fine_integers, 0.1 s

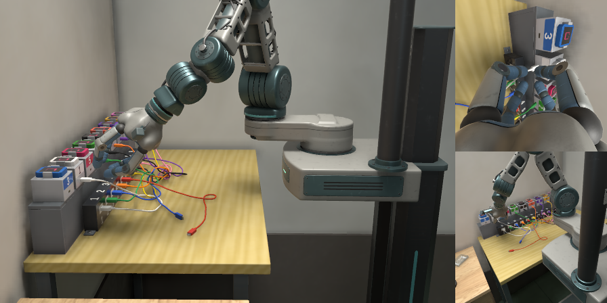R 588 239 159, 71 2 -71, 52 -70 50, 26, tips 0 -22 158, 22 0 158, 0 22 157, -23 0 157. Base. Camera 267 1257 479, 5 -96 -27, -100 -5 0
58777,23899,15919,24497,10476,10293,2567,0,-2230,15760,2234,0,15762,0,2237,15739,-2258,0,15721,0,0,0

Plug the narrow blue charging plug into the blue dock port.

58059,23850,16475,24499,10453,10259,2572,0,-2223,15762,2271,0,15777,0,2216,15735,-2347,0,15778,9,0,-5
